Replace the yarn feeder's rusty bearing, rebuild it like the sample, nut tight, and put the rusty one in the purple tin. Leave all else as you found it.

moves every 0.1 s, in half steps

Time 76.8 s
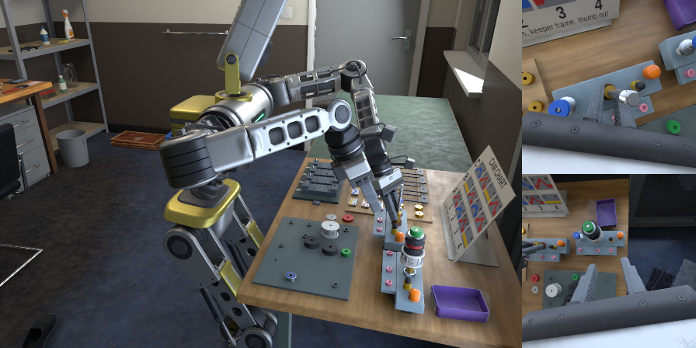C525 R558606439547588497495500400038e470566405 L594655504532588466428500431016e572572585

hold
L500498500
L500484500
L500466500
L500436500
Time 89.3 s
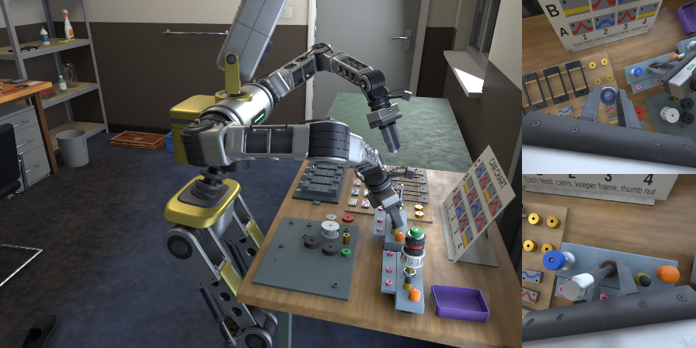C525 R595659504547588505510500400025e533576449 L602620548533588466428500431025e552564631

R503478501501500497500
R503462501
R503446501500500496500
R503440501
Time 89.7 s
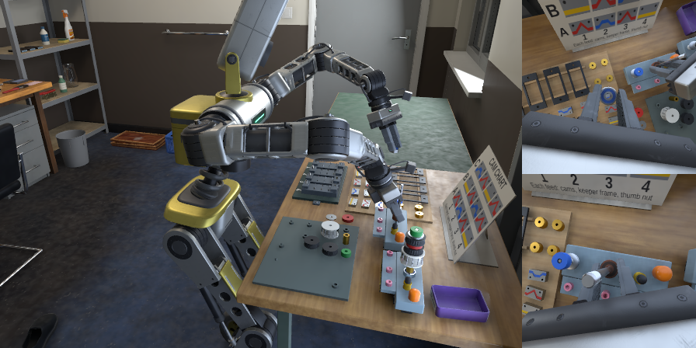C525 R596654504547588504510500400025e532574448 L602620548533588466428500431025e552564631

R503440501
R503440501
R503440501
R503440501
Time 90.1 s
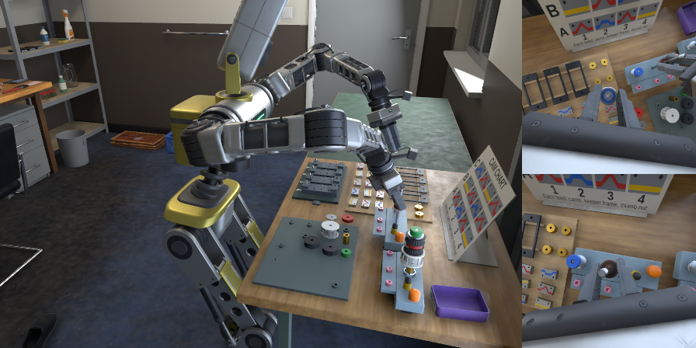C525 R596644504547588504510500400025e531568447 L602620548533588466428500431025e552564631

R503440501
R503440501501500494500
R503440501
R500428500
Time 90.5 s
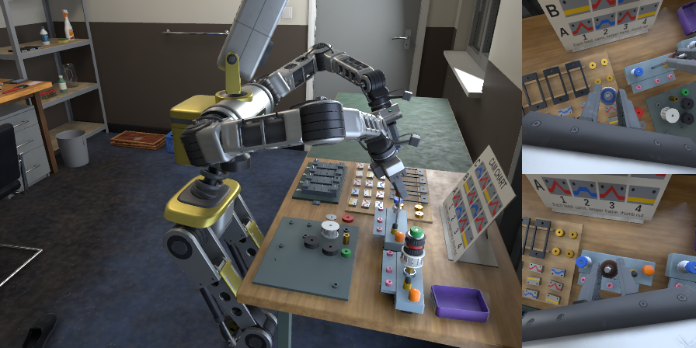C525 R596635504547588505510500400025e529564446 L602620548533588466428500431025e552564631

R500430500
R500436500
R498444501499500498500e490474504
R497454499499502503500e493478504
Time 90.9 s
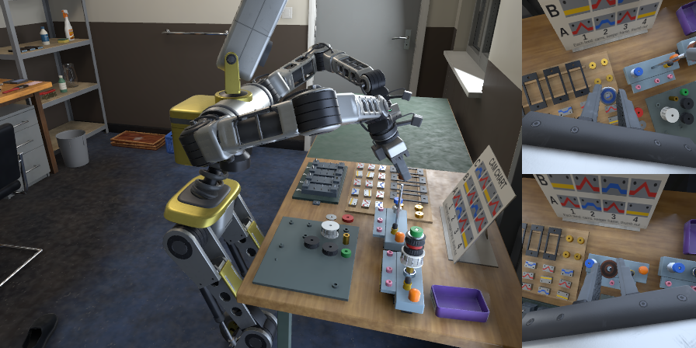C525 R596622504549587505510500400025e526558445 L602620548533588466428500431025e552564631

R494480499e499492506
R497494499500500504500e501500502
Re501502502
hold
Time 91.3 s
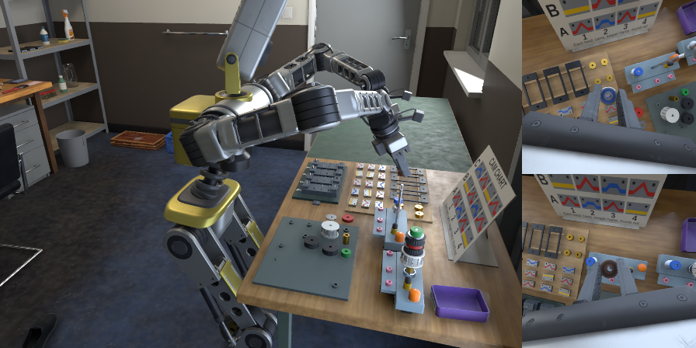C525 R595619504547588504510500400025e526557446 L602620548533588466428500431025e552564631

hold
R498488497 L498500482
R493476488 L495500461
R480476463500502500500 L489498429
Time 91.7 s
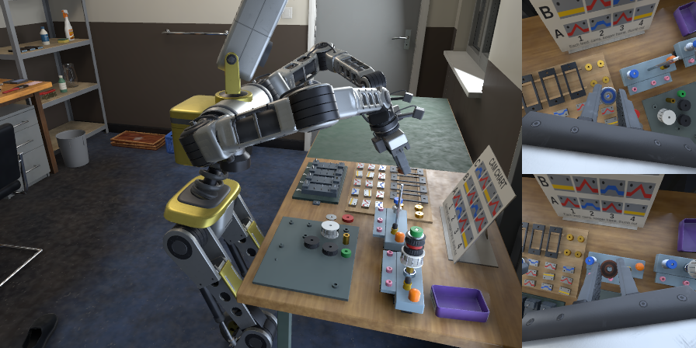C525 R594616502547588504509500400025e525556445 L601620542533588466428500430025e554563628

R466482441500504500500e462486450 L486498405
R455484419500506500500e448488434 L484500390
R447484406500506500500e435492425 L485500387
R444486401500506500500e425498424 L484500390
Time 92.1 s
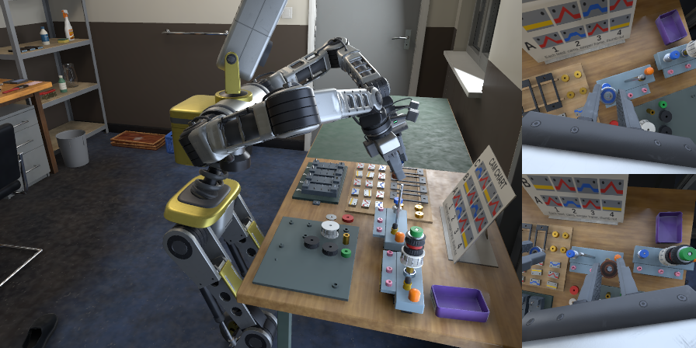C525 R584613484547588502505500400025e514554431 L598620519533588467428500431025e563557609

R443486399500506500500e418504428 L485500395
R442486402500506500500e414510433 L488506416
R442486402501506502500e414518440 L492514441
R444486401501508502500e410524445 L497524472
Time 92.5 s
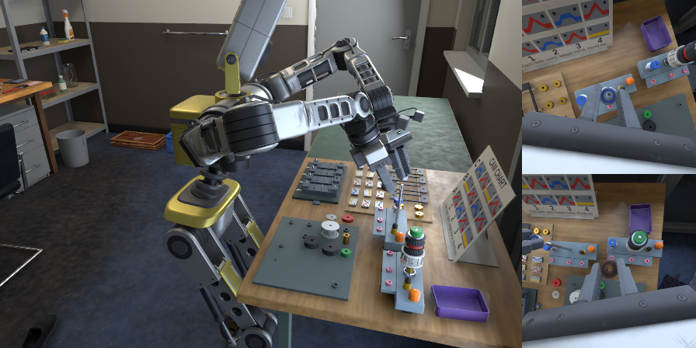C525 R573610466547588501501500400025e495556416 L596622504533588466428500430025e567555591

R444484401498508501500e408528453 L499528491
R445486402498506501500e408532460 L500516500
R447488410500506500500e416538470
R460490431e436532480 L500500500
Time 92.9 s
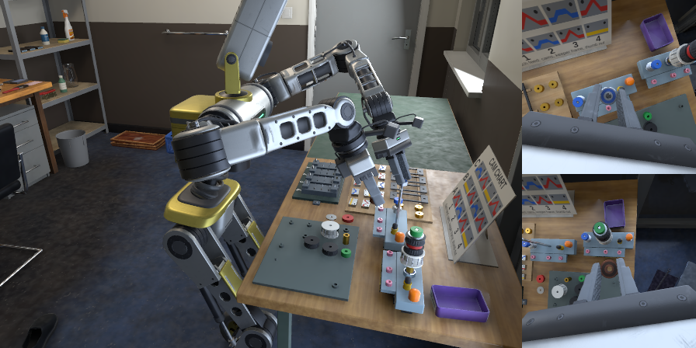C525 R560607443547588499496501400025e475563407 L595625503533588466428500431025e567556590

R475492455498504501500e460520489
R489496478498502501500e483508496
R498498492e494502499
Re498496501
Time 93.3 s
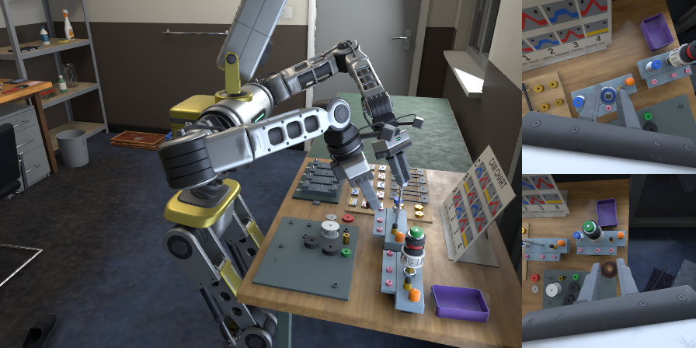C525 R558606439547588498495500400025e469566405 L595626503533588466428500431025e567556590

hold
hold
L500506500
L499512503
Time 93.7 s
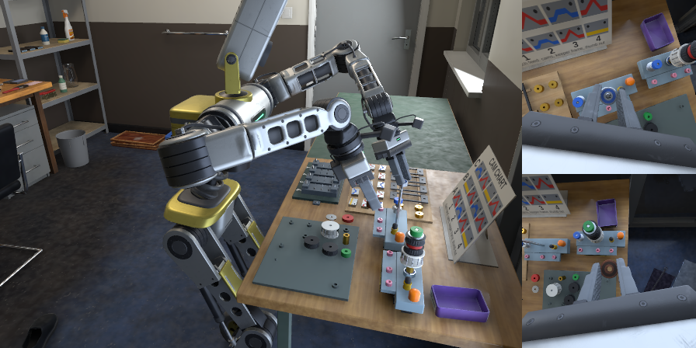C525 R558606439547588498495500400025e469565405 L595626503533588466428500431025e568557590

L499520503
L498526504
L498532504
L499536506
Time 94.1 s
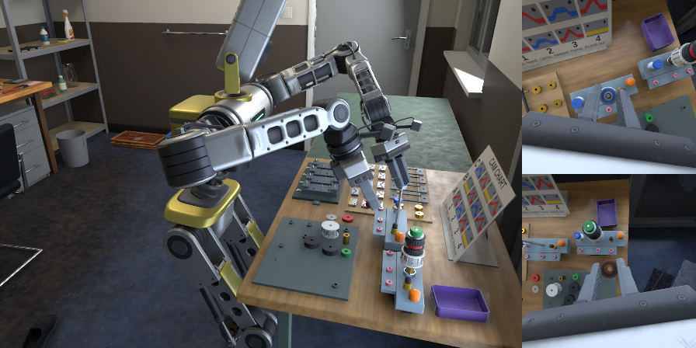C525 R558606439547588498495500400025e469565405 L595628503534587465428500431025e568558590

L499530506
hold
hold
L499522503
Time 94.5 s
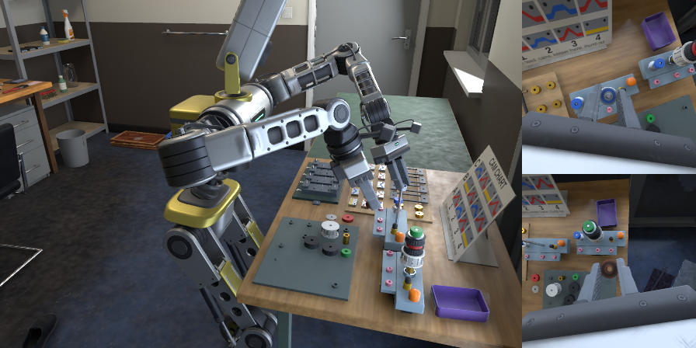C525 R558606439547588498495500400025e469565405 L595629503534587465428500431025e568558590

L499526503
L499528503e503504489
L499528503
L499524503
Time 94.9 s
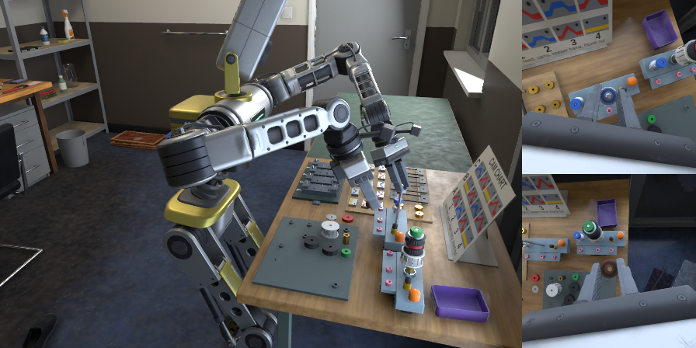C525 R558606439547588498495500400025e469565405 L595631503534587465428500431025e568558589

hold
hold
hold
L499532503
L499546503
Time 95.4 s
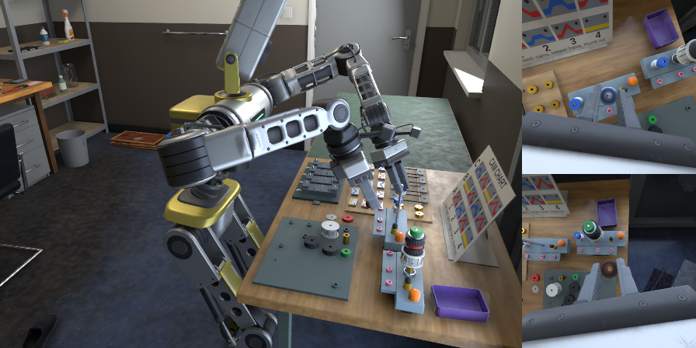C525 R558606439547588498495500400025e469565405 L595633503534587465428500431025e569559589

L499558503
L499566503
L499570503
L499572503
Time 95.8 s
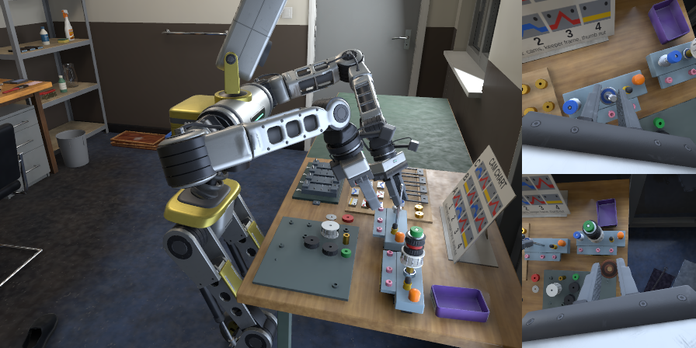C525 R558606439547588498495500400025e469565405 L595643503534587465428500431025e570564587

L499570503
L499570503e508528479
L499570503e507530481
L499564503
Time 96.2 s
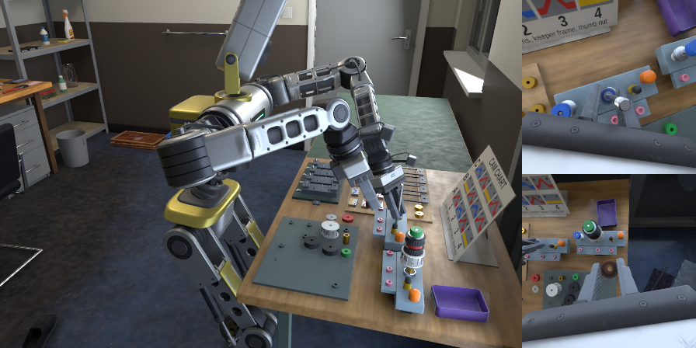C525 R558606439547588498495500400025e469565405 L595652503534588465428500431025e572569584

L499554503
L499544503
L499536503
L499532503
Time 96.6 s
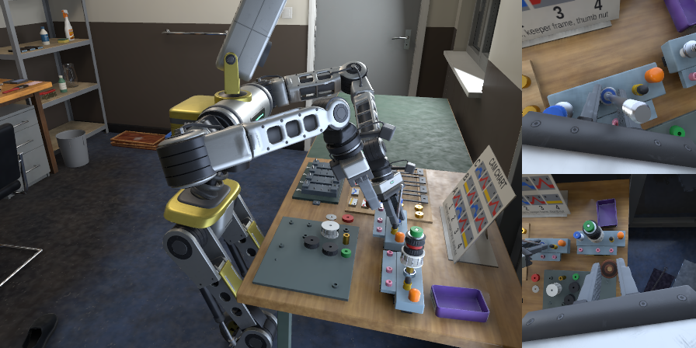C525 R558606439547588498495500400025e469565405 L595658503534587465428500431025e573573583

hold
hold
hold
L499514503
L499504503505500504512
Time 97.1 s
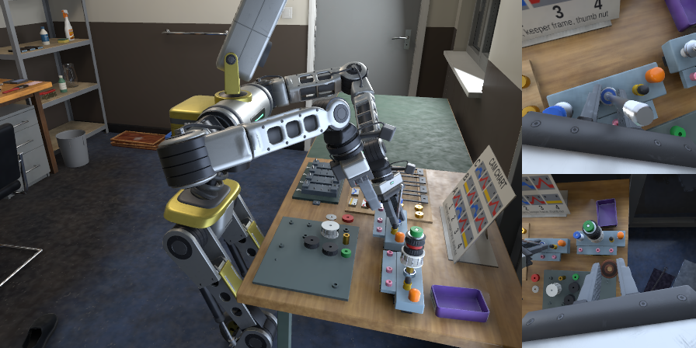C525 R558606439547588498495500400025e469565405 L596658502534588465428500431025e573573583

L498500501
L500500500501500502500
hold
L500498500
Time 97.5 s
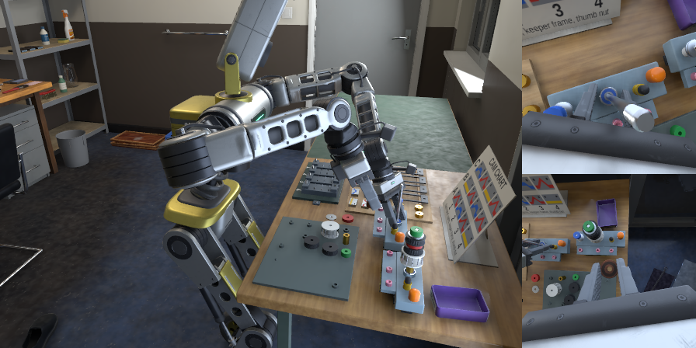C525 R558606439547588498495500400025e469565405 L596658503533588466428500431037e573573583

L500482500
L500462500
L500430500e490454513
L500406500e484442517
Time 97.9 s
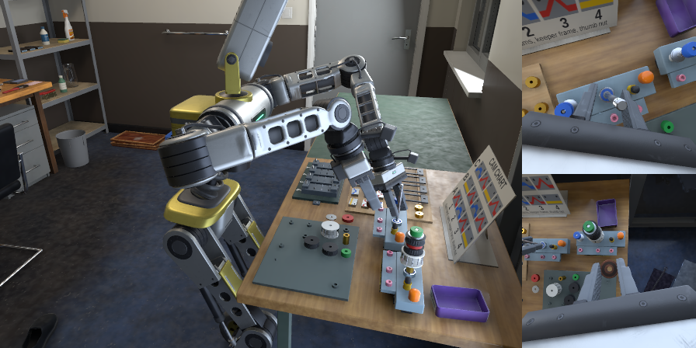C525 R558606439547588498495500400025e469565405 L596647503533588466428500431037e572568585

L500390500e480440521
L498390501
L496404500
L489424497
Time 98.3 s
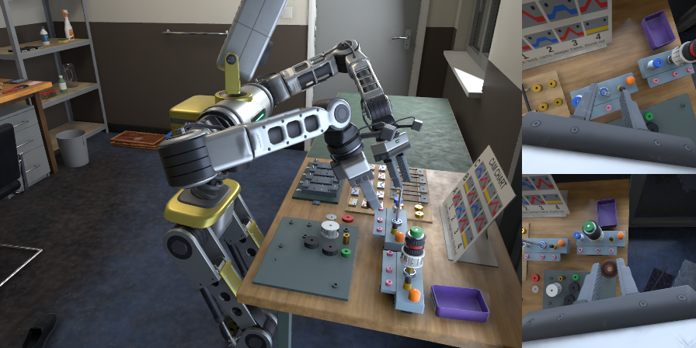C525 R558606439547588498495500400025e469565405 L595626503533588466428500431037e567557589

L468452494
L444480492
L425514489e491480482
L420540488500500500497e496486470
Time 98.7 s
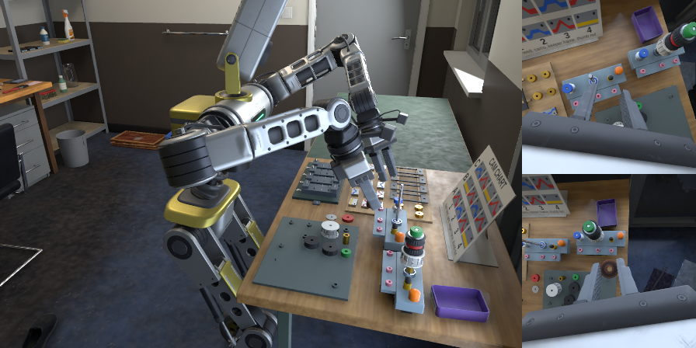C525 R558606439547588498495500400025e469565405 L582624501533588466428500431036e565551588

L423566489
L430584489
L433592490
L434592491500500500496
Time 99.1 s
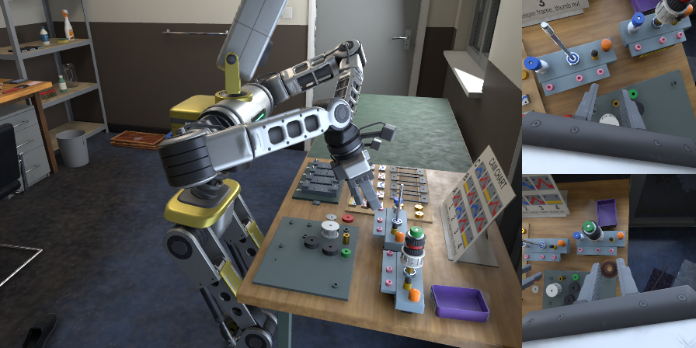C525 R558606439547588498495500400025e469565405 L567641499533588466428500431030e567555578

L439592493e514554439
L449590494e512558443
L469570496e508554460
L487548498e506538480
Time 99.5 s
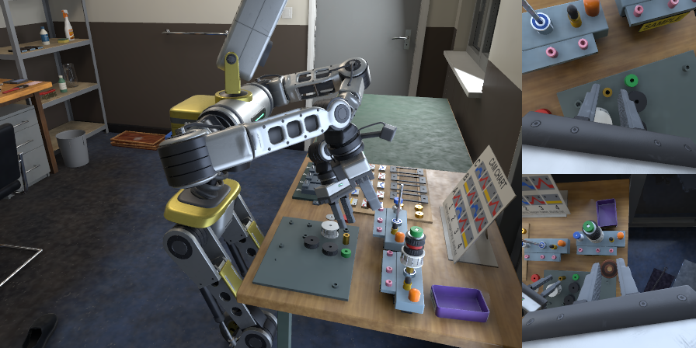C525 R558606439547588498495500400025e469565405 L558658497533588467428501431030e570567567

L497524499
hold
hold
hold
L501510502
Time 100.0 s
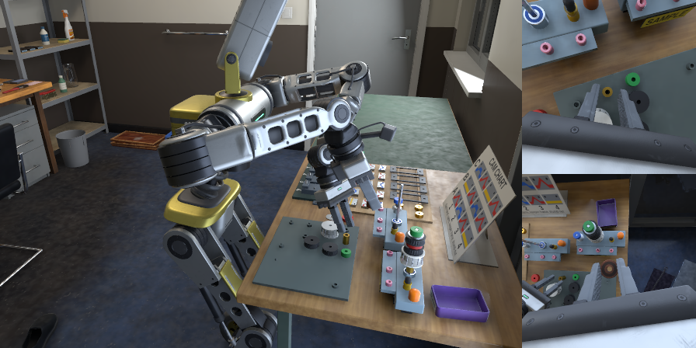C525 R558606439547588498495500400025e469565405 L558660497533588466428500431030e570569566

L500522500
L500536500
L500542500
L501536502
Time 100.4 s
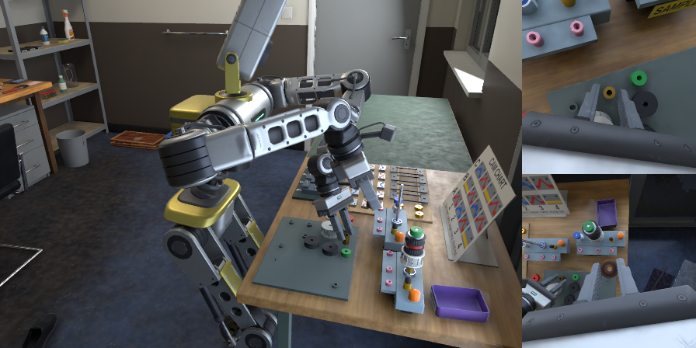C525 R558606439547588498495500400025e469565405 L558668498533588467428500431030e571575565

L500522500e500514493
Le499500494
L500502500
hold
hold
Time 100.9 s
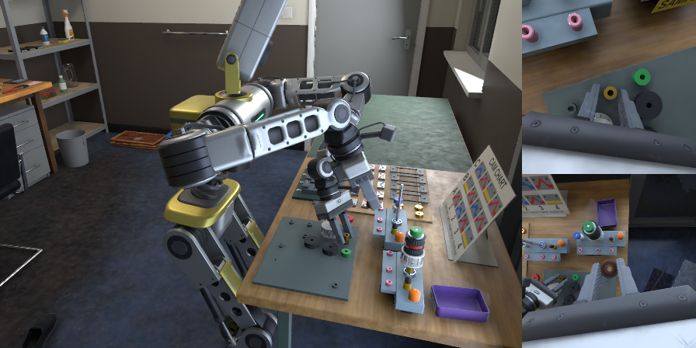C525 R558606439547588498495500400025e469565405 L558669497533588466428500431030e571577564

L500500500500500500477
hold
hold
hold
L500498500
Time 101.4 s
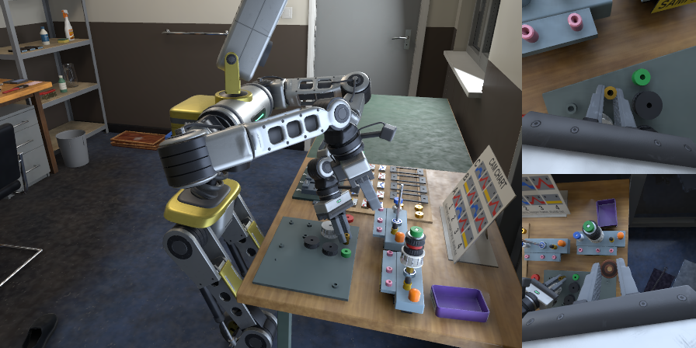C525 R558606439547588498495500400025e469565405 L558669497533588466428500431016e571577564

L500482500
L503462501
L511432503
L523410503e490426534
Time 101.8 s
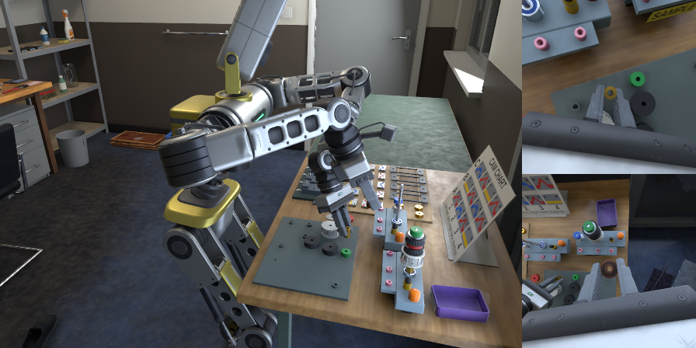C525 R558606439547588498495500400025e469565405 L559661498533588466428500431016e571571567

L539400506e483416545
L552400508e482422558
L557400509e480436559
L560402510e481448556
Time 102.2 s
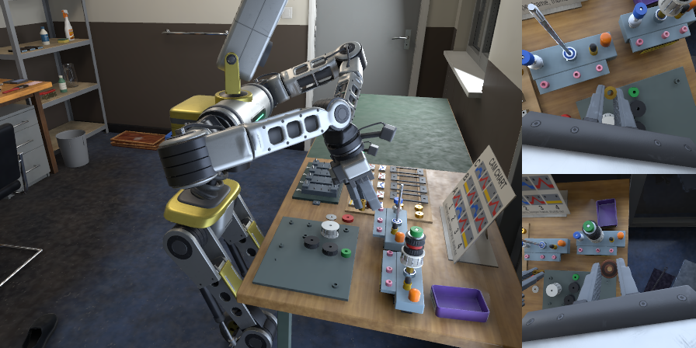C525 R558606439547588498495500400025e469565405 L569640499533588466428500431016e567555578

L559406508e480460552
L560412510e483474545
L570434511e492492537
L578462513e503508528
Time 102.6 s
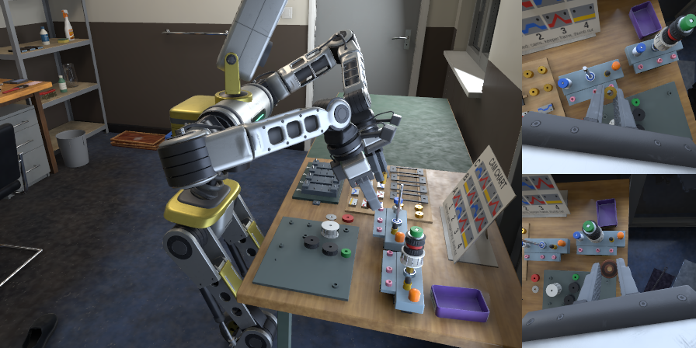C525 R558606439547588498495500400025e469565405 L580623501533588466428500431016e564549588

L571492513e509518518
L556512510e510520508
L532524506e509516499
L513526502
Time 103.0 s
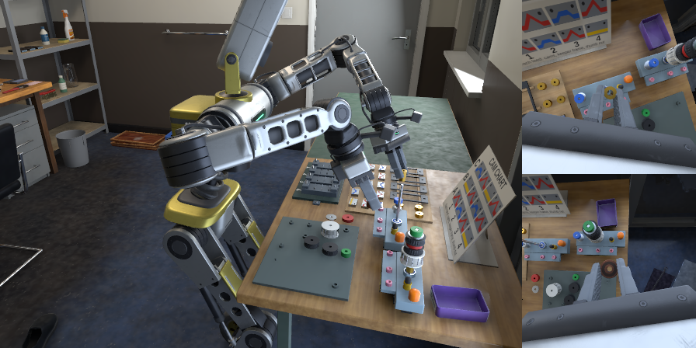C525 R558606439547588498495500400025e469565405 L594623504532588466428500431016e566553590

L500518500
hold
hold
L500500500
hold
